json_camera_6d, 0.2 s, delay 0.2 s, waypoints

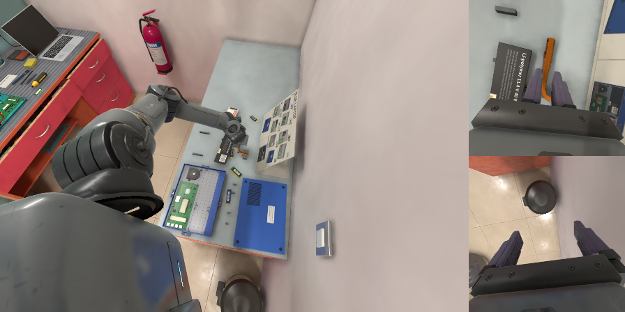R 31 622 580, 11 39 92, 98 11 -16, 94. L 31 -82 1056, 10 6 99, 97 22 -11, 21. Base. Head 70 63. Camera 961, 0 -46 -89
{"right": {"position": [0.031, 0.622, 0.580], "rotation": [0.166, -0.915, 0.367, 0.980, 0.114, -0.161], "gripper": 0.094}, "left": {"position": [0.031, -0.082, 1.056], "rotation": [0.224, -0.974, 0.038, 0.969, 0.219, -0.115], "gripper": 0.021}, "base": [0.000, 0.000, 0.000], "head": [1.230, 1.096]}

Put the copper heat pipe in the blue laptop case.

{"right": {"position": [0.031, 0.622, 0.580], "rotation": [0.166, -0.915, 0.367, 0.980, 0.114, -0.160], "gripper": 0.094}, "left": {"position": [0.031, -0.080, 1.060], "rotation": [0.226, -0.973, 0.037, 0.968, 0.220, -0.120], "gripper": 0.021}, "base": [0.000, 0.000, 0.000], "head": [1.228, 1.096]}
